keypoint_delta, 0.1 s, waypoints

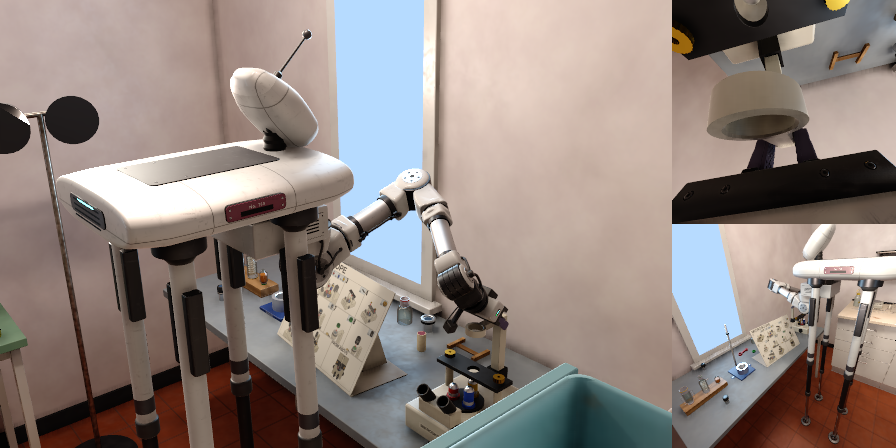R 371 778 1466, 56 69 45, -62 -1 78, 24. Base. Camera 1026, -1 33 94, 100 3 0

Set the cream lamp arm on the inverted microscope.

R500514500493500509507500491 B500500500
